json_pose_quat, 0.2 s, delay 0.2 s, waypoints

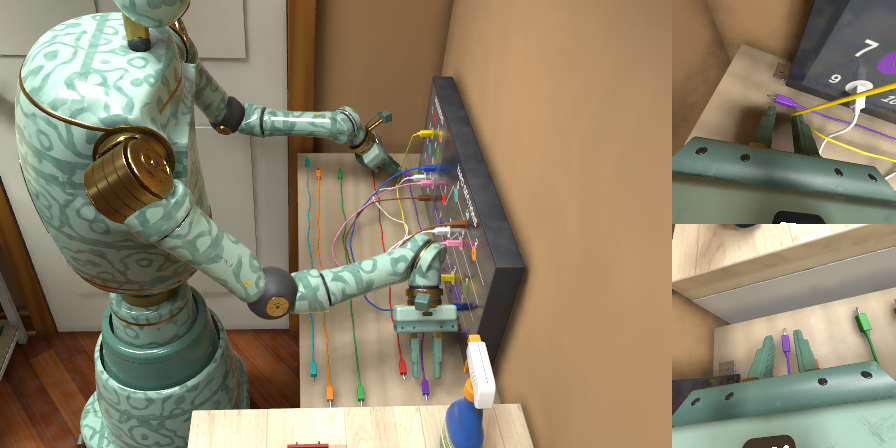R 546 -347 47, -3 -70 -72, -100 5 -1, 27. L 613 303 25, 71 5 -70, 6 -100 0, 24. Base. Camera 257 -1037 1026, 11 74 -66, 99 -12 4
{"right": {"position": [0.546, -0.347, 0.047], "rotation": [0.270, 0.635, -0.674, 0.263], "gripper": 0.027}, "left": {"position": [0.613, 0.303, 0.025], "rotation": [0.013, -0.921, -0.028, -0.388], "gripper": 0.024}, "base": [0.000, 0.000, 0.000]}

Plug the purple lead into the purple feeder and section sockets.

{"right": {"rotation": [0.272, 0.637, -0.673, 0.260]}, "left": {"position": [0.583, 0.308, 0.018], "rotation": [0.018, -0.924, -0.029, -0.381], "gripper": 0.023}}
